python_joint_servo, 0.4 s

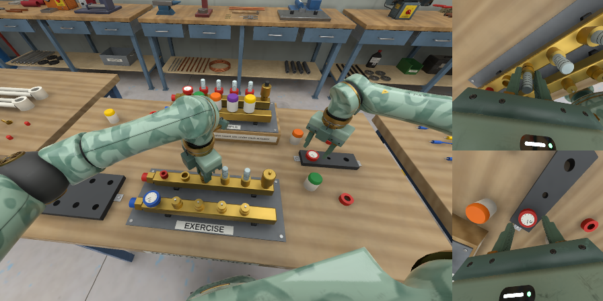R joints 80 73 -86 105 -127 97 63, 430 -403 940, 0 0 -100, -87 -50 0, 58. L joints 77 8 -79 98 115 -126 -115, 408 -20 964, 2 2 -100, -91 -41 -2, 26. Torso joints 349. Base. Head -14 50. Camera 137 -17 1381, 62 -15 -77, -24 -97 0
right.servo_j([1.405, 1.276, -1.496, 1.833, -2.209, 1.686, 1.099])
right.gripper.move(0.058)
left.servo_j([1.348, 0.147, -1.384, 1.708, 2.010, -2.194, -2.015])
left.gripper.move(0.026)
torso.move(0.349)
base.move(0.000, 0.000, 0.000)
head.move(-0.241, 0.871)

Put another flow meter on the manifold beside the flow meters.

right.servo_j([1.404, 1.277, -1.495, 1.831, -2.207, 1.684, 1.097])
left.servo_j([1.337, 0.140, -1.377, 1.706, 2.004, -2.199, -2.068])
left.gripper.move(0.017)
